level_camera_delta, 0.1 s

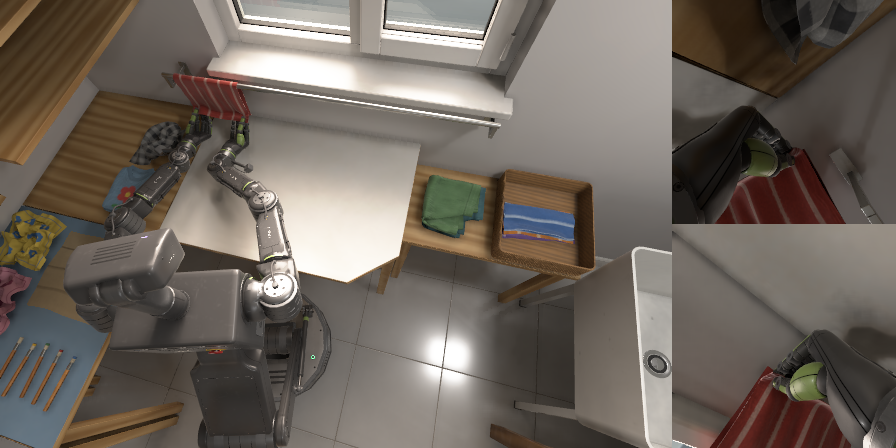R -413 974 842, 21 -50 84, 12 87 49, 0, tips 16 39 125, 21 50 126, 4 47 125, -13 47 122, -28 49 109. L -602 975 896, 19 -50 85, -11 -87 -49, 0, tips 14 -38 125, 20 -48 125, 4 -48 125, -13 -47 122, -27 -49 109. Base. Camera 1887, -6 92 39, 100 7 0

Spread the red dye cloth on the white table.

R500500500t502524490i498487494m501494496r500500500l500501500 L500500500500500500501t504473489i499513495m501506497r500500500l500500500 B500500500
